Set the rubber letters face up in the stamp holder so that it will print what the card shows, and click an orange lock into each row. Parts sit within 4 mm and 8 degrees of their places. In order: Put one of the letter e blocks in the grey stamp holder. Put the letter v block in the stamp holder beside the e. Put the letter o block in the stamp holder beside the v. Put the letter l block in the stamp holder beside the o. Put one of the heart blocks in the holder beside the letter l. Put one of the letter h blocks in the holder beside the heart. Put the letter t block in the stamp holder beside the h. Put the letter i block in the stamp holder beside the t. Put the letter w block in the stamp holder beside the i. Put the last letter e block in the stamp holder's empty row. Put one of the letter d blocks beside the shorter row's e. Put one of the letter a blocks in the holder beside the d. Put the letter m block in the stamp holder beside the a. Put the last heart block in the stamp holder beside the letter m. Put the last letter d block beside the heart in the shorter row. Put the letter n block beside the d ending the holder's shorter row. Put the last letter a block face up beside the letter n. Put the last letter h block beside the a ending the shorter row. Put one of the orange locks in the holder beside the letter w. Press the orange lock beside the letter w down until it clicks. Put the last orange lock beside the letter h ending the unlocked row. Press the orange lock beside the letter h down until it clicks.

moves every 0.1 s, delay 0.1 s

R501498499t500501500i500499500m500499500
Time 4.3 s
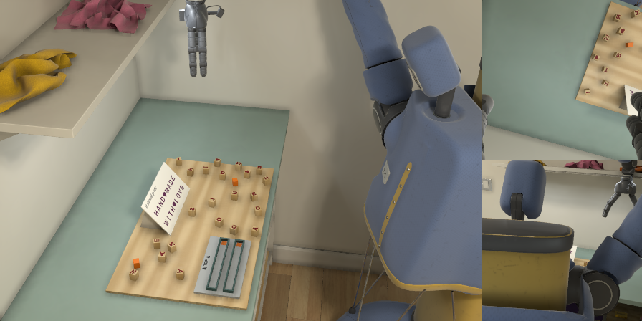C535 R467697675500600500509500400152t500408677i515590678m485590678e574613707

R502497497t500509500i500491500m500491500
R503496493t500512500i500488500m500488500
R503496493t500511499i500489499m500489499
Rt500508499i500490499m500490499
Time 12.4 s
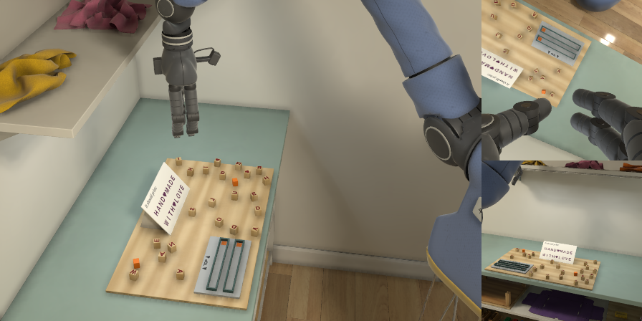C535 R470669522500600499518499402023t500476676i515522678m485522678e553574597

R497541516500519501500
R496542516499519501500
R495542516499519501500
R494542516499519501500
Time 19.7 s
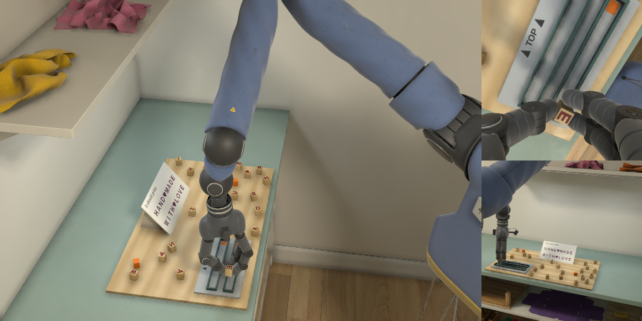C535 R494767515510600499595491528006t500485676i515509676m485517678e519606591

R501508494e492508495
Re496506499
hold
hold
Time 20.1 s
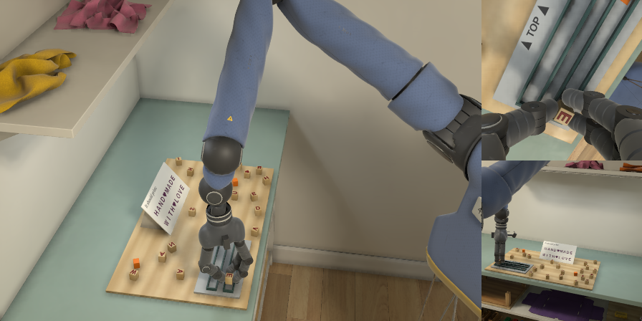C535 R494769514510600498595491528006t500485676i515509676m485517678e517607589

R501499499
R501501497500498500500
R501502495i500499500m500489496
R501503495
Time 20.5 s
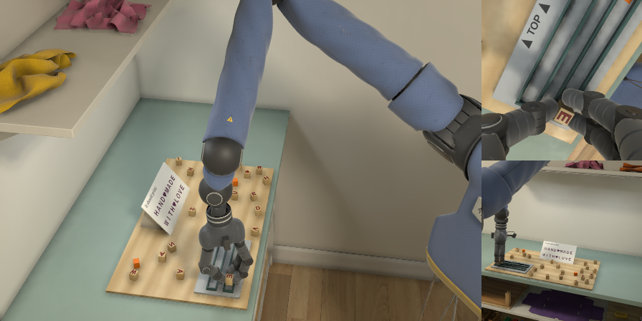C535 R494770513510599498595491530006t500485676i515509676m485517678e516608587

R501503496
R501502497
R501502497
hold
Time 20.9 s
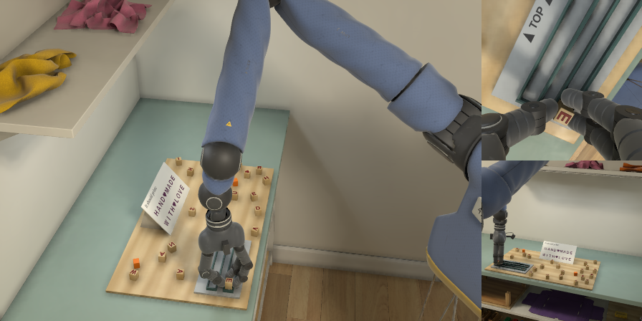C535 R494772512510599498595491530006t500485676i515509676m485517678e515609586

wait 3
R501499499t500504499m500492497
Rt500501500m500497499
R502498500t500499500i500501500m500501500
Rt500498500i500503500m500502500
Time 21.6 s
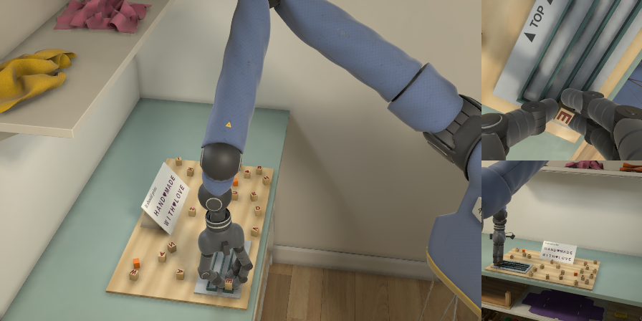C535 R494771511510600498595491530006t500485676i515509676m485518679e515608586

Rt500497500i500504500m500503500
Rt500497500
hold
Rt500497500m500499500
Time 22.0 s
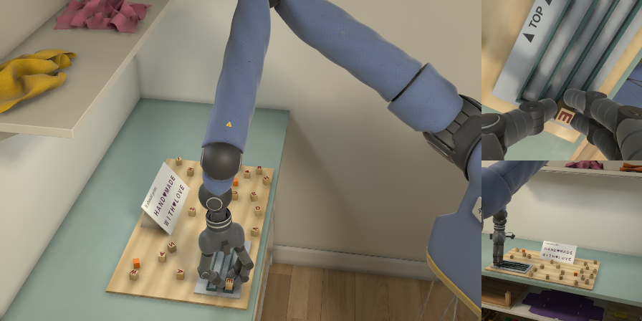C535 R494771511510599498595491530012t500483676i515512676m485521679e515608586

R501498499
R501492499
R501484500t500495501i500505501m500502500
R502480502500501501500i500507502
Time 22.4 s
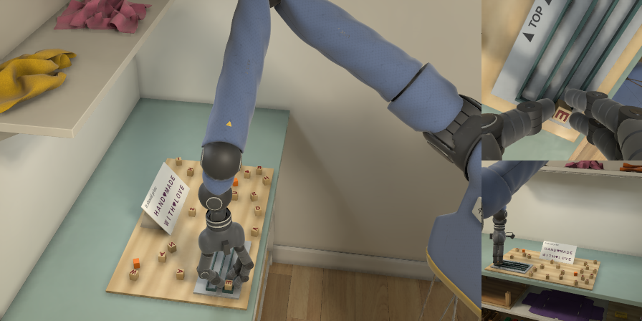C535 R494769511510599498595491530014t500480676i515513676m485520679e517607587

R503481507500504501500t500498501i500507502
R509488522501513501500i500505501
R514495538501522501500
R517499548501528502500
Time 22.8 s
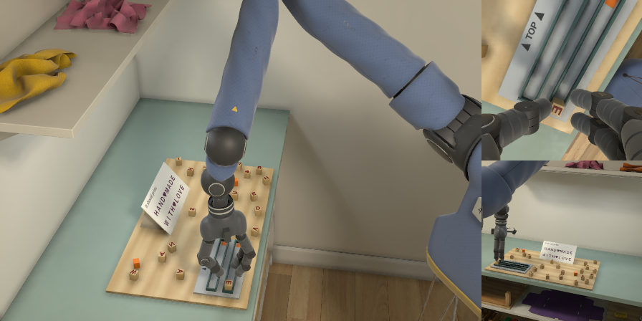C535 R496763518508600498598492517022t500477677i515520678m485522679e524606600

R519499551502530502500m500500499
R518498549503530501500
R516498544503527501500
R514499540503524501500i500501500
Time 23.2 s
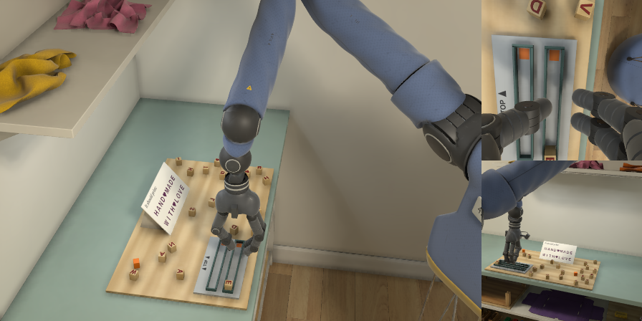C535 R504764540505600496596495473022t500477677i515521678m485522678e539614625

R514499539503523500500e529510532
R514500538503522500500e527505524
R513503536503521500500e525505522
R510506526503516500500e515508516
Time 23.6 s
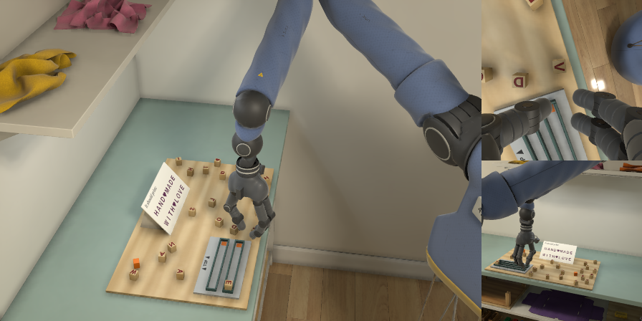C535 R509764556503600498581496442022t500477677i515522678m485522678e552617638

R505509513502508500500e503509507
R501507504e497506501
R501502500e498504500
hold
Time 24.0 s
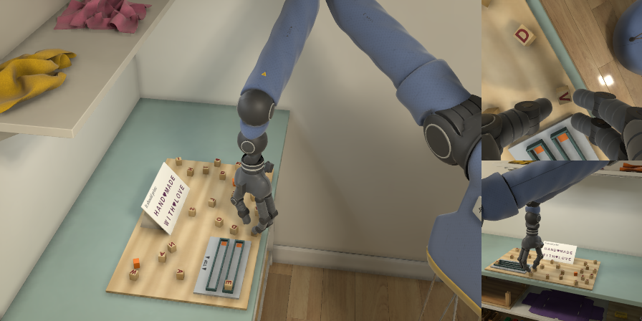C535 R511768562503600499575497433022t500477677i515522678m485522678e553620640

hold
R502502499500502500500
R502507498500504500500
R501510497500504500500
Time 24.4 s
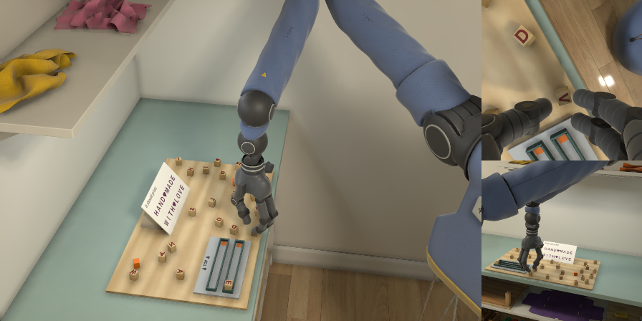C535 R511769562503600499573497432022t500477677i515522678m485522678e552621640

R501510498t500505500i500497500m500497500
R501508499500501500500i500496500m500496500
R501505499t500505500i500496500m500496500
Rt500505500i500496500m500496500
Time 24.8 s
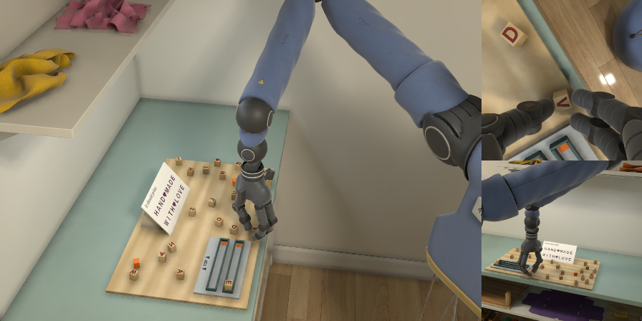C535 R511773561503600499571497430015t500482677i515519678m485519678e550624640

Ri500496500m500496500
Rt500500499i500501500m500496500
Rt500503499i500498499m500500499
R501498499t500506498i500496498m500499499
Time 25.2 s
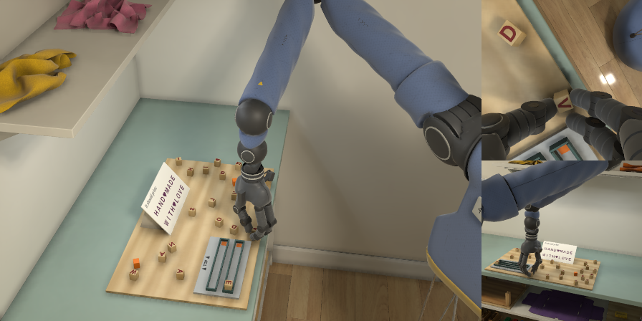C535 R511774561503600499571497430011t500483677i515519678m485515678e550624640

R501491498500497500500t500508497i500493498m500497499
R500483496500492500500t500508497i500492498m500496499
R499474491500480500500i500491497
R498471485500468499500m500498499
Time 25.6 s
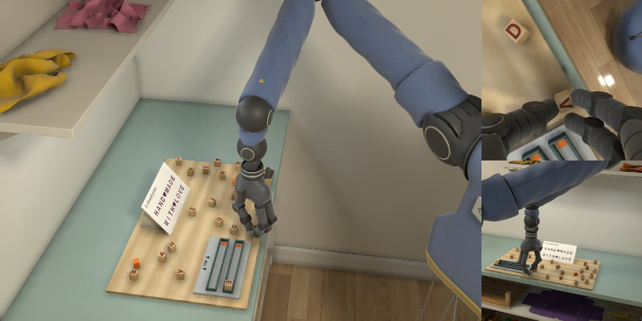C535 R511769560503600499577497437007t500486676i515519678m485512676e551619638

R496479481500459499500i500490497e487477475
R494491478500453499500
R494497477500450499500
R495499477500449499500
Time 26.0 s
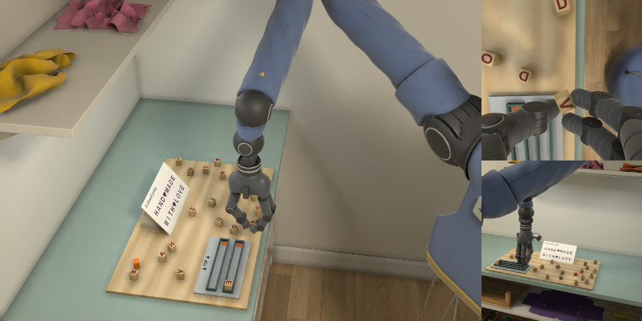C535 R508762552505600502600496496006t500487676i515519678m485511676e543609625

R495499478501449500500
R495498477500449500500
R495498477500449500500
R495498478500449500500
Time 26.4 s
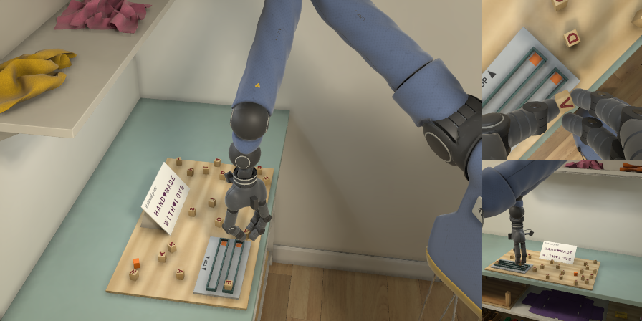C535 R505762542503600506574494567006t500486676i515519678m485511676e534602610

R495499478500449500500
R495499478500449501500
R495498478500449501500
R495498478501450501500
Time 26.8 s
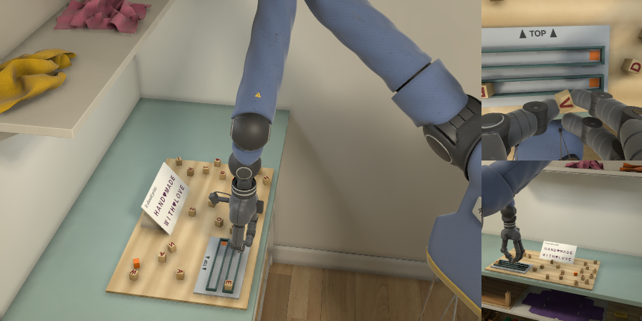C535 R502762533497600507507493600006t500487676i515519679m485511676e529598598

R495498478501450501500
R496499478500450501500
R496499481499455501500e495513508
R497500485499463501500i500489496e494518513
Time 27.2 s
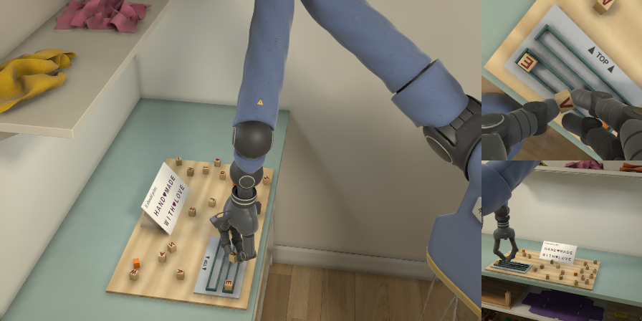C535 R500762523492600504437492577006t500487676i515519679m485511676e526597592

R498506489500476501500e491515504
R499512491500488500500
R499513491500495500500e488516498
R500510493e489517502
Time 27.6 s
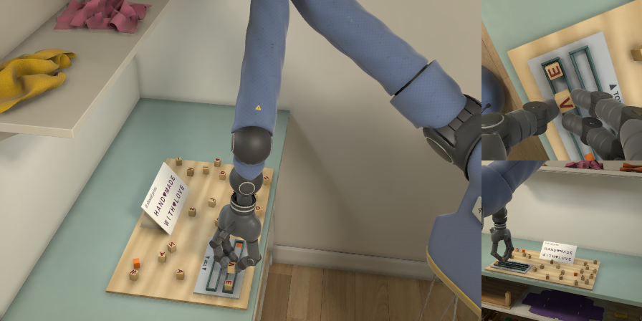C535 R498766518491600501416492554006t500487676i515519678m485511676e521603591

R501505497
hold
hold
R502498499
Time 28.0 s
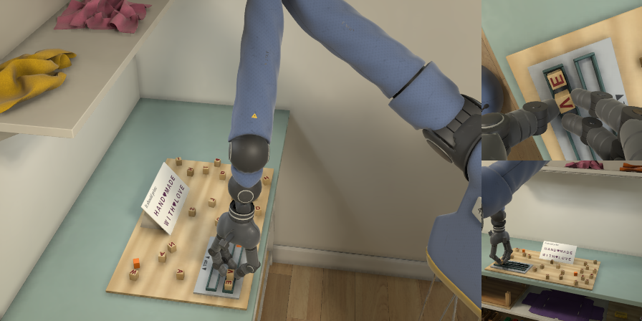C535 R498769517491600501416492554006t500487676i515519678m485511676e520605591

R501499499500501500500
R500499498500503500500
R500500496500505500500
R501501496500504500500
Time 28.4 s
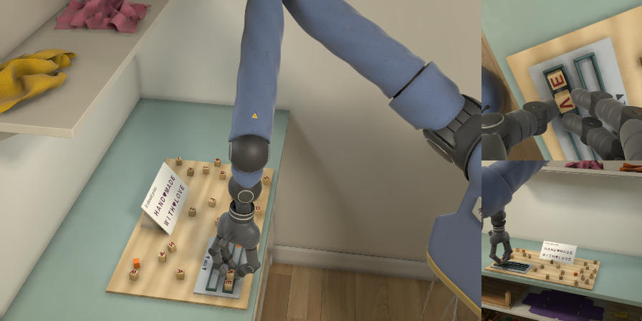C535 R498769517491600501418492556006t500487676i515519678m485511676e519605590

R501502496
R501503496
R501503496
hold
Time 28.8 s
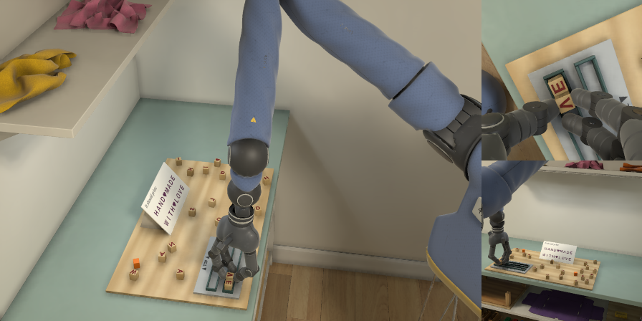C535 R498771515491600501419492558006t500487676i515519678m485511676e518606588

Rt500505498
R501500499
hold
hold
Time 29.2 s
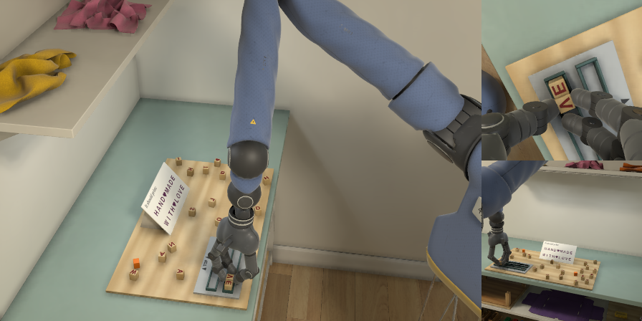C535 R498771515491600501419492558006t500486676i515519678m485511676e518606587

R501498499
R501497499t500504499i500492497
Rt500501500i500497499
Rt500499500i500501500m500501500
Rt500498499i500502500m500502500
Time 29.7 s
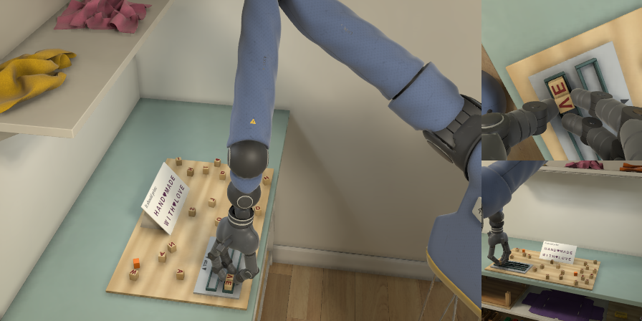C535 R498770515491600501419492558007t500485677i515519678m485511676e518606588

Rt500497499i500503500m500503500
Rt500498500
R501497500t500498500i500501500
R501492500t500497501i500498500m500503502e502509515
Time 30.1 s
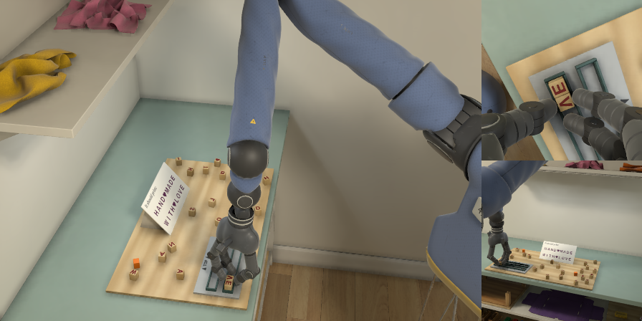C535 R498770515491600501419492558013t500483676i515522678m485514676e518606588

R502486500t500495501i500500499m500506502e504513523
R502482501m500507502e507506520
R500481504500501500500t500497500i500501500
R498487515500504500500
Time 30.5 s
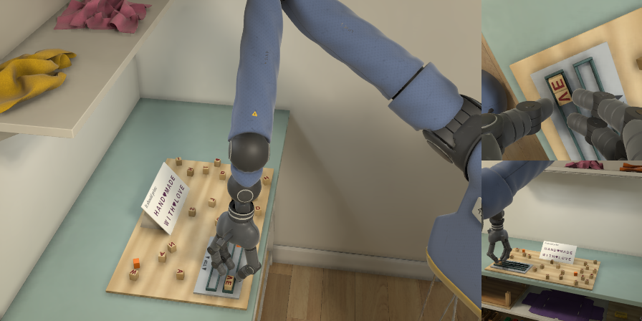C535 R498765515491600501419492558020t500478677i515521678m485519678e521607596

R496494530500508499500
R494499548500512498500m500501500
R491499560500515498500
R491498563500516499500
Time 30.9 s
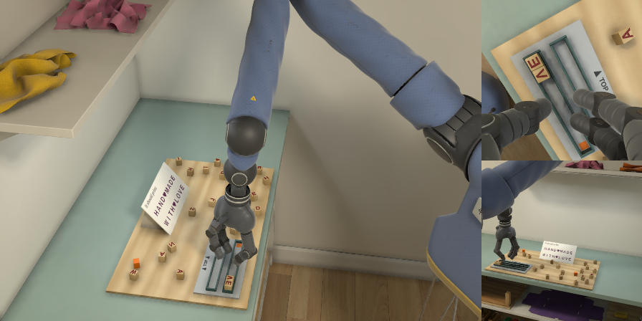C535 R495763531493600501428494569022t500477677i515522678m485521678e532612615

R491498560501515499500
R492498556501514499500e531525545
R492498552501514499500
R494500548501513499500e525507524
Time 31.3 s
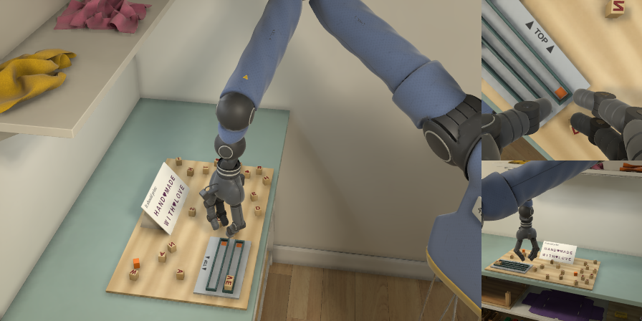C535 R491763557496600501445497583022t500477677i515522678m485522678e547623637

R495503540501510499500e517492509
R495505530501507500500e510496505
R498507517501504500500
R500508507501502500500
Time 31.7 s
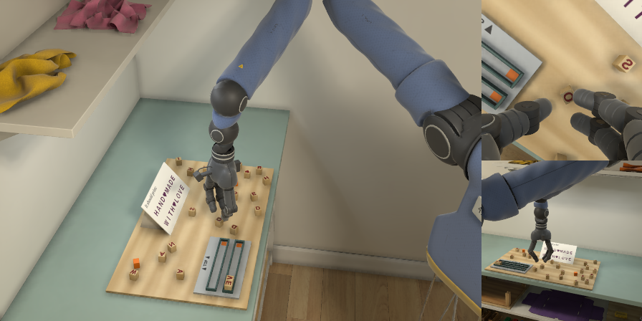C535 R489765572497600501457498590022t500477677i515522678m485522678e552622640

hold
hold
hold
hold
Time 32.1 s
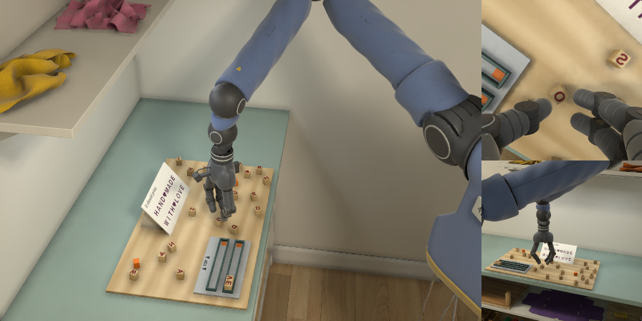C535 R489767574498600502458497591022t500477677i515522678m485522678e552622640

R501500499500494500500
R502502499500489500500
R502505499500488501500
R502507499500490501500
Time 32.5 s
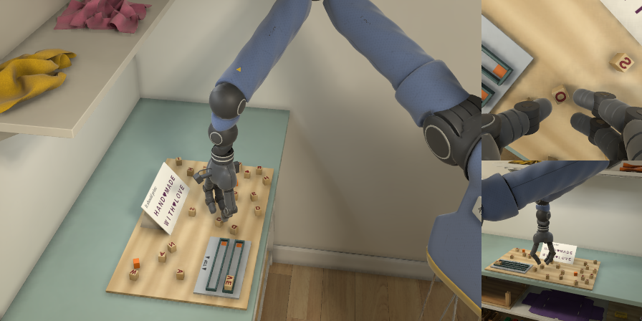C535 R489768573497600502448497586022t500477677i515522678m485522678e551622640

R502509499500494500500
R501510499t500504500i500496500m500496500
R501507500t500505500i500495500m500495500
R501504500t500505500i500495500m500495500
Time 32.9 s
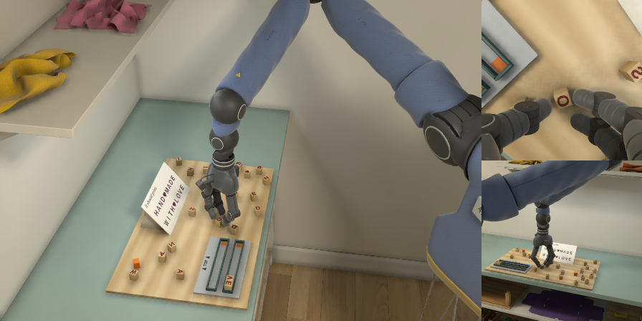C535 R489773573497600502442497581019t500479677i515520678m485520678e549625640

R501501499t500505500i500495500m500495500
Rt500501500i500499500m500499500
Rt500503499i500497499m500499499
Rt500504498i500496498m500498499
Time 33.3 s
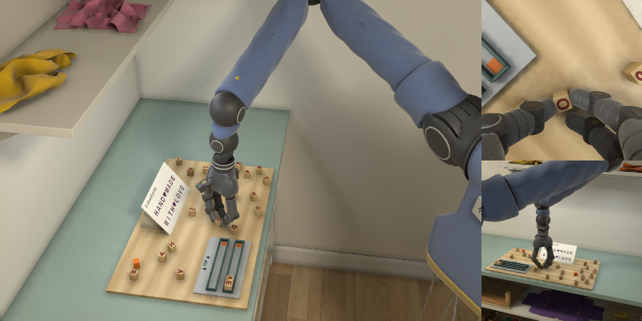C535 R489774573497600502442497581012t500483677i515518679m485515678e549625640

R501498500t500505498i500495498m500497499
R502491500t500507497i500494497m500496498
R502482497i500493497
R504473487501497501500t500507497i500492497m500497499
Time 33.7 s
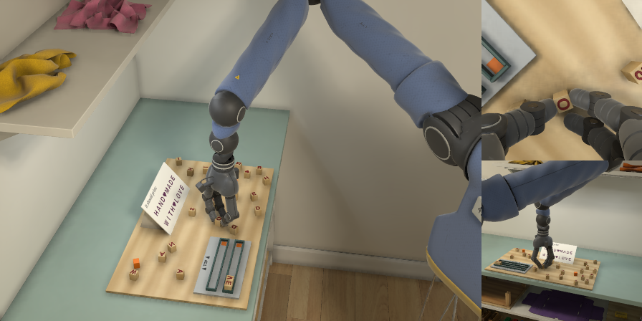C535 R489772573497600502442497582008t500485676i515517678m485512676e551623640

R506469476501494501500t500506498e498486491
R509478462501491501500i500491497e488495488
R510491451501489501500
R512499444500487501500
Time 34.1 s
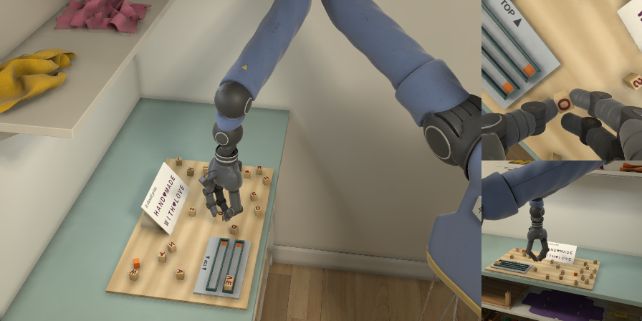C535 R492762560495600503434495575006t500485676i515517678m485510676e545617632

R513499440500485501500
R513499440500485502500
R513499443499486502500
R511501452499489501500e475497467
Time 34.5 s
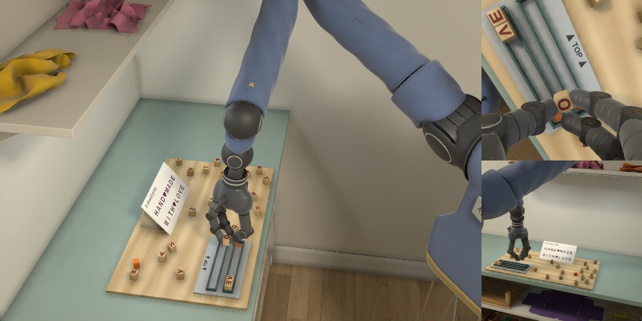C535 R496762535492600503420492559006t500485676i515517678m485510676e530608611

R507508468499493500500e479511482
R503514482498496500500
R501514490
R500509493
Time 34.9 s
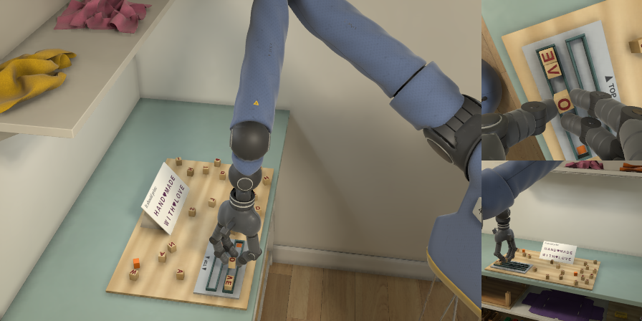C535 R499767523491600501414492551006t500485676i515517678m485510676e523611603

R501504496
hold
hold
hold
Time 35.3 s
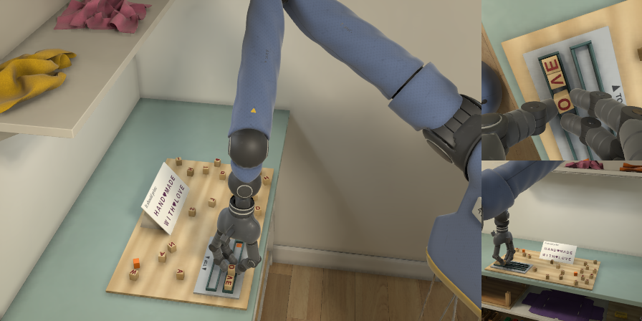C535 R498769521491600501414492551006t500485676i515517678m485510676e522612602

hold
hold
R501499498500503500500
R500500497500506499500
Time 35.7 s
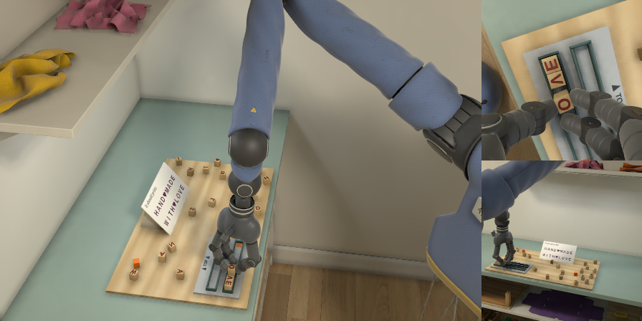C535 R498769521491600501415492552006t500485676i515517678m485510676e522612601

R500502497500505499500
R501503496
R501502496
R501501497
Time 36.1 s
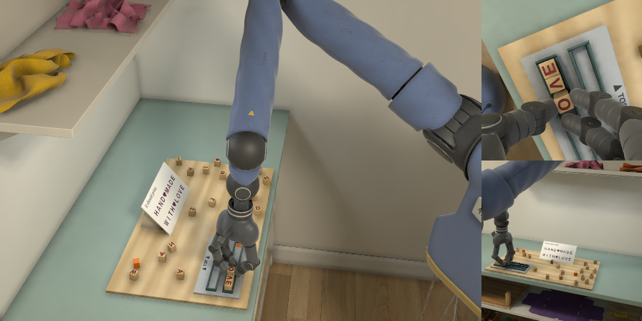C535 R498770520493600501418493556006t500485676i515517678m485510676e520613599

hold
hold
hold
Rt500503499i500494498
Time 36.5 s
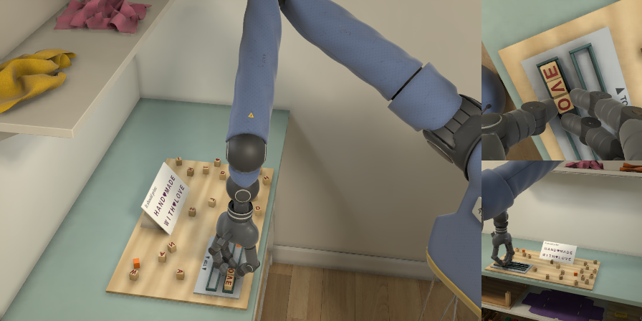C535 R498771520492600501418493556006t500485676i515517678m485510676e520613599

Rt500501500i500499500
Rt500499500i500501500m500501500
Rt500498500i500503500m500503500
hold
